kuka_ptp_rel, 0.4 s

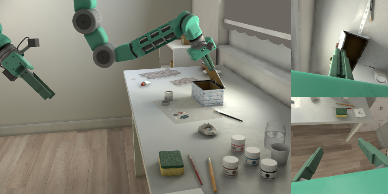R joints 3 -53 61 105 59 -98 143, 412 -142 225, 50 46 -74, 84 -46 28, 104. L joints 44 0 13 103 138 107 73, 365 632 151, 23 43 -87, -40 -78 -48, 3. Torso joints 391. Base. Camera 1324 -498 502, -75 59 -30, 62 78 -3

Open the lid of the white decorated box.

R: PTP_REL {A1 0.05, A2 -0.05, A3 0.29, A4 0.08, A5 0.17, A6 -0.42, A7 0.30}
L: PTP_REL {A1 3.02, A2 14.24, A3 0.96, A4 -15.46, A5 -7.22, A6 21.84, A7 -14.59}
L: GRIP(0.3)
SET_torso({t1 -2.4})
